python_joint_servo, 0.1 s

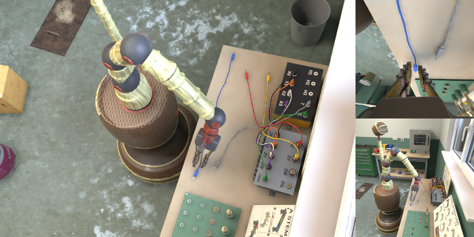R joints 27 7 24 110 -41 51 -68, 371 -335 50, -29 -42 -86, 92 -36 -14, 19. Torso joints 31. Camera 609 -799 1788, -19 35 -92, 98 9 -17
arm.servo_j([0.479, 0.127, 0.412, 1.921, -0.714, 0.894, -1.193])
arm.gripper.move(0.019)
torso.move(0.031)

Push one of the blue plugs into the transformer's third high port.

arm.servo_j([0.480, 0.128, 0.414, 1.922, -0.715, 0.890, -1.192])
